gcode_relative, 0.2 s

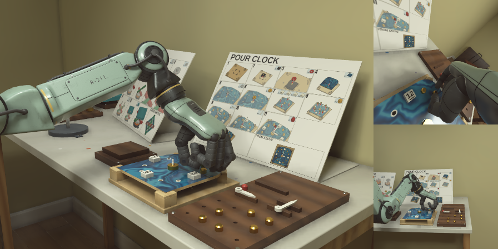R 672 66 859, -1 2 -100, 74 -68 -2, 8, tips 23 37 128, 24 76 131, 8 52 87, -13 48 77. Camera 397 -686 1164, 29 93 -24, 95 -30 0

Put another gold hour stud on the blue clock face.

G91 G1 X-1.2 Y-0.7 Z6.0 A0.0 B0.0 C0.0 S7.9
M100 (middle) 0.0 0.7 1.4
